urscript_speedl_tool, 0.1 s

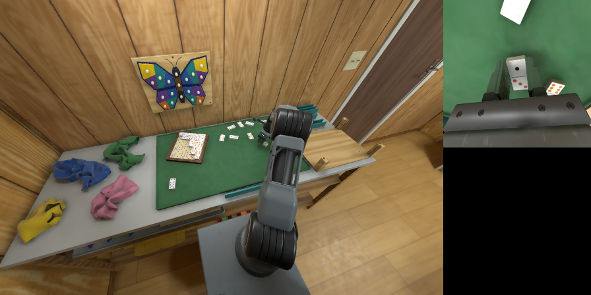R 244 638 632, -16 98 13, 64 0 77, 27. Base. Camera 689, 0 75 67, 100 0 0

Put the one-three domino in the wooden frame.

speedl(in_tool([0.136, -0.089, -0.075, 0.03, 0.00, -0.15]), a=5)
rq_move(210)
set_base([0.000, 0.000, 0.00])
